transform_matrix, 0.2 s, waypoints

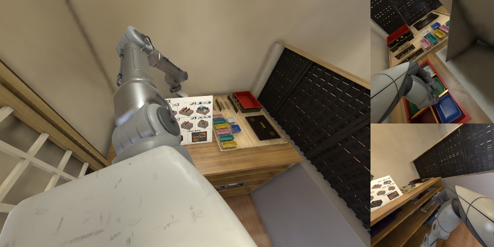R 138 -165 56, 0 85 -52, 99 8 14, 104, tips 9 -10 133, 25 112 135, 6 113 135, -11 113 131. L 359 722 75, -30 1 -95, -89 36 28, 14, tips 16 -36 135, 26 -66 136, 7 -66 135, -11 -43 71. Base. Head 64 48. Camera 85 74 695, 29 60 -75, 90 -43 0
right matrix: -0.164 0.986 0.004 0.138 0.516 0.083 0.853 -0.165 0.841 0.142 -0.523 0.056; gripper: 0.104; thumb: 0.009 -0.010 0.133; index: 0.025 0.112 0.135; middle: 0.006 0.113 0.135; ring: -0.011 0.113 0.131
left matrix: -0.350 -0.888 -0.298 0.359 -0.931 0.364 0.011 0.722 0.098 0.281 -0.955 0.075; gripper: 0.014; thumb: 0.016 -0.036 0.135; index: 0.026 -0.066 0.136; middle: 0.007 -0.066 0.135; ring: -0.011 -0.043 0.071
base: 0.000 0.000 0.000
head: 1.122 0.844

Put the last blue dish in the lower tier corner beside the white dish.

right matrix: -0.162 0.987 -0.005 0.138 0.512 0.089 0.854 -0.165 0.843 0.136 -0.520 0.056; middle: 0.007 0.113 0.135
left matrix: -0.213 -0.941 -0.261 0.378 -0.972 0.231 -0.037 0.713 0.095 0.246 -0.965 0.148
base: 0.000 0.000 -0.001
head: 1.115 0.843
